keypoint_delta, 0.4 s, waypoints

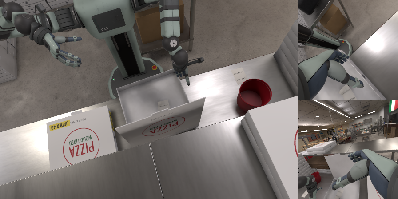R -330 646 466, 90 44 8, 14 -10 -99, 81, tips 13 -10 103, 18 89 104, 3 90 105, -11 90 102. L 43 1025 523, 22 86 -46, 26 -50 -82, 78, tips 13 6 104, 18 -84 105, 3 -84 105, -11 -85 103. Camera 2057, -12 92 38, 99 13 0

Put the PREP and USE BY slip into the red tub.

R500500500 L625521539525515527506502528t500500500i500500500m500500500r500500500
